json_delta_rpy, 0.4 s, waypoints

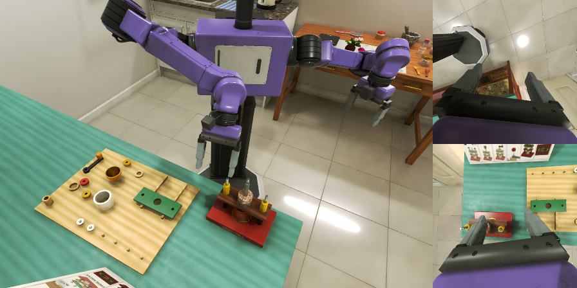R 541 -93 1048, 48 -15 -86, -30 -95 0, 80. L 290 409 1051, 0 0 -100, 87 50 0, 94. Base. Camera 978 -98 1553, -72 1 -69, 0 100 2

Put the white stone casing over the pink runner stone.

{"right": {"position": {"x": -15.9, "y": -154.2, "z": -67.2}, "rotation": {"roll": -0.4, "pitch": 0.1, "yaw": -13.3}}, "left": {"position": {"x": -0.1, "y": 0.1, "z": 0.1}}, "base": {"forward": 0.2, "left": 0.0, "turn_left": 0.0}}
